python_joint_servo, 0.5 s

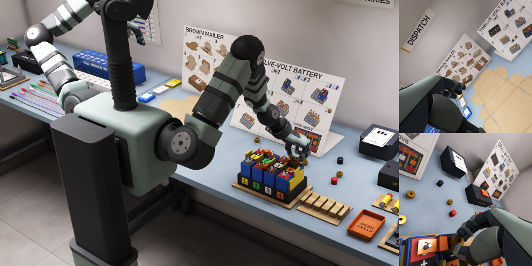R joints 139 7 11 118 39 6 43, 493 -291 126, 1 1 -100, 67 -74 0, 14, tips 13 26 104, 19 53 105, 6 52 105, -8 36 47. L joints 170 60 50 103 84 -19 -53, 434 360 400, 0 0 -100, -100 0 0, 81, tips 13 10 103, 18 -89 104, 3 -89 105, -11 -90 102. Torso joints 740. Base. Camera -821 -1018 1087, 66 57 -50, 63 -78 -6
right.servo_j([2.420, 0.129, 0.183, 2.055, 0.679, 0.104, 0.747])
right.gripper.move(0.014)
right.move_thumb(0.013, 0.026, 0.104)
right.move_index(0.019, 0.053, 0.105)
right.move_middle(0.006, 0.052, 0.105)
right.move_ring(-0.008, 0.036, 0.047)
left.servo_j([2.966, 1.045, 0.877, 1.799, 1.472, -0.334, -0.927])
left.gripper.move(0.081)
left.move_thumb(0.013, 0.010, 0.103)
left.move_index(0.018, -0.089, 0.104)
left.move_middle(0.003, -0.089, 0.105)
left.move_ring(-0.011, -0.090, 0.102)
torso.move(0.740)
base.move(0.000, 0.000, 0.000)

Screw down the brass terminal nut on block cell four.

right.servo_j([2.159, -0.022, 0.248, 1.491, 1.094, -0.732, 1.396])
right.gripper.move(0.001)
right.move_thumb(0.015, 0.042, 0.099)
right.move_index(0.018, 0.046, 0.103)
right.move_middle(0.005, 0.044, 0.102)
right.move_ring(-0.008, 0.035, 0.048)
left.servo_j([2.966, 1.045, 0.878, 1.801, 1.472, -0.335, -0.925])
